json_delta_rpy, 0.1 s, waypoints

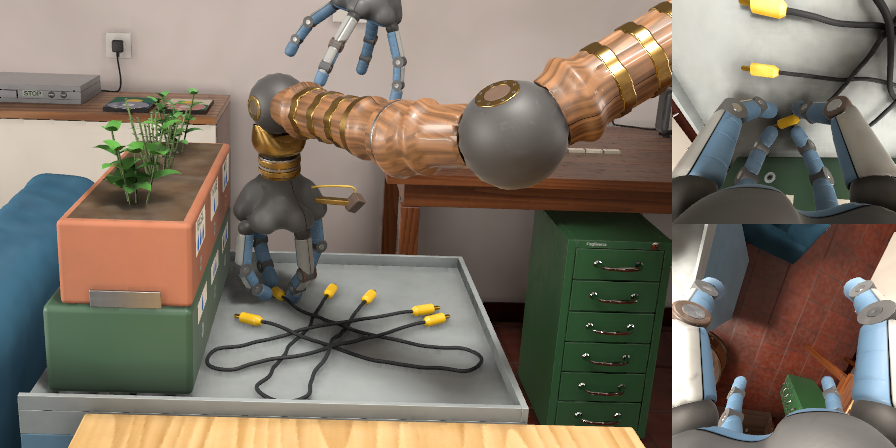R 713 -341 289, 32 -5 -95, -22 -98 -2, 195, tips 0 -110 179, 109 0 179, 0 109 179, -109 0 179. L 739 74 24, 0 -15 -99, -69 71 -11, 36, tips 0 29 180, 26 0 179, 0 -27 179, -28 0 179. Camera 495 1308 510, 13 -95 -30, -99 -14 3

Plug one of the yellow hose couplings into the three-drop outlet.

{"right": {"position": {"x": -0.1, "y": 0.4, "z": 0.3}, "rotation": {"roll": -0.2, "pitch": 0.6, "yaw": 0.6}}, "left": {"position": {"x": 2.7, "y": 0.2, "z": 15.3}, "rotation": {"roll": 0.0, "pitch": 0.4, "yaw": -0.2}, "thumb": {"thumb_x": 0.0, "thumb_y": -0.2, "thumb_z": -0.6}, "index": {"index_x": -0.1, "index_y": 0.0, "index_z": -0.2}, "middle": {"middle_x": 0.0, "middle_y": 0.3, "middle_z": -0.6}, "ring": {"ring_x": 0.0, "ring_y": 0.4, "ring_z": 0.3}}}
